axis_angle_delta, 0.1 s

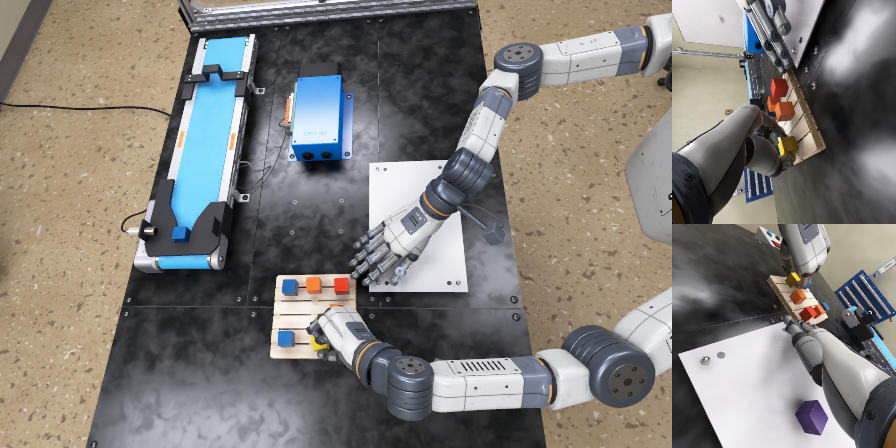R 535 115 -6, 5 2 -100, 85 52 6, 30, tips 56 104 75, 27 142 99, 4 155 100, -17 145 98, -40 123 85. L 685 284 33, 67 14 -73, -22 98 -1, 9, tips 15 -30 124, 16 -64 126, 6 -44 69, -10 -40 61, -21 -39 55. Camera 562 393 753, 13 -42 -90, -99 -4 -13

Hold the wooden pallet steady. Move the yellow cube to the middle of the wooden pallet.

right position: -0.1 -0.1 -0.3; rotation: -0.45 0.89 -0.11 1.0; gripper: 2.6; thumb: -0.1 0.0 0.0; index: 0.0 0.2 -0.2; middle: 0.0 -0.7 0.8; ring: 0.0 0.0 0.0; little: -0.1 0.0 0.0
left position: 0.0 -0.1 0.3; gripper: 0.0; thumb: 0.2 -1.7 -0.6; index: 0.2 1.7 -0.6; middle: 0.0 0.0 -0.2; ring: 0.0 0.0 -0.2; little: 0.0 0.0 -0.2
